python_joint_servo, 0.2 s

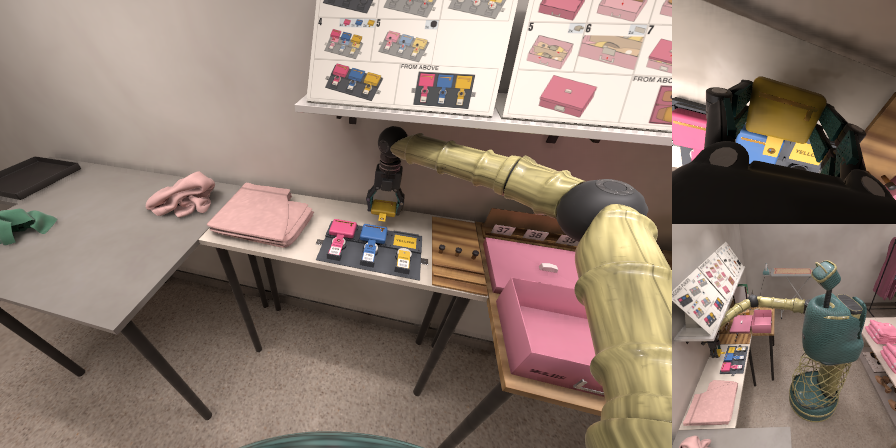R joints 92 28 84 74 93 85 -124, 910 -113 66, 1 0 -100, -17 -99 0, 82. Torso joints 597. Base. Camera 135 5 635, 76 5 -65, 6 -100 0
arm.servo_j([1.600, 0.482, 1.464, 1.283, 1.616, 1.485, -2.171])
arm.gripper.move(0.082)
torso.move(0.597)
base.move(0.000, 0.000, 0.000)

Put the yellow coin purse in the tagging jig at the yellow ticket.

arm.servo_j([1.597, 0.581, 1.477, 1.441, 1.605, 1.500, -2.103])
arm.gripper.move(0.076)
